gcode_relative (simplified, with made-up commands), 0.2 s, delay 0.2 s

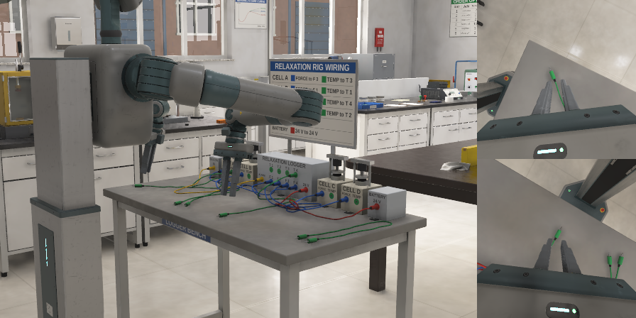R 405 -111 78, -23 -9 -97, -35 93 0, 23. L 415 459 73, -14 21 -97, 83 56 0, 23. Base. Camera -839 -1772 542, 60 78 -17, 79 -61 -1

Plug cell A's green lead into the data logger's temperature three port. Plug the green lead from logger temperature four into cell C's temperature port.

T1 G91 G1 X-1.4 Y-1.3 Z-3.6 A0.3 B-0.1 C-2.3 S23.3
T2 G91 G1 X-2.0 Y1.6 Z-4.2 A-0.1 B-0.1 C1.9 S23.5
